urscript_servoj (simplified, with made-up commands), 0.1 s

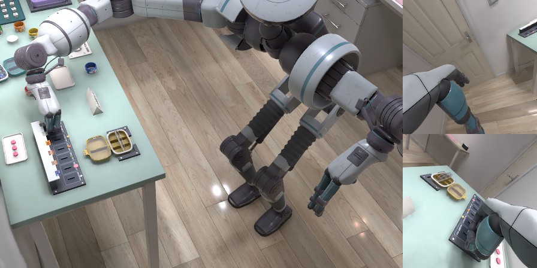R joints 113 59 -78 82 117 -65 -68, 821 -345 827, 13 4 -99, 17 98 6, 0, tips 24 47 133, 27 68 135, 9 55 90. L joints -10 71 92 132 94 -98 24, 421 511 1088, 0 0 -100, -100 0 0, 119, tips 21 14 152, 30 -130 154, 6 -130 154. Torso joints 287. Base. Camera 1146 823 2066, -44 -50 -74, -79 62 4
right: servoj([1.9793, 1.0290, -1.3560, 1.4252, 2.0374, -1.1406, -1.1807])
right: rq_move(255)
right: set_thumb([0.024, 0.047, 0.133])
right: set_index([0.027, 0.068, 0.135])
right: set_middle([0.009, 0.055, 0.090])
left: servoj([-0.1824, 1.2432, 1.6048, 2.3094, 1.6407, -1.7031, 0.4151])
left: rq_move(0)
left: set_thumb([0.021, 0.014, 0.152])
left: set_index([0.030, -0.130, 0.154])
left: set_middle([0.006, -0.130, 0.154])
set_torso([0.287])
set_base([0.000, 0.000, 0.0000])

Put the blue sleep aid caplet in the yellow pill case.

right: servoj([1.9791, 1.0769, -1.3479, 1.5358, 2.0180, -1.1200, -1.1135])
right: set_thumb([0.025, 0.048, 0.133])
right: set_index([0.027, 0.067, 0.135])
right: set_middle([0.008, 0.054, 0.090])
left: servoj([-0.1813, 1.2414, 1.6066, 2.3103, 1.6420, -1.7046, 0.4144])
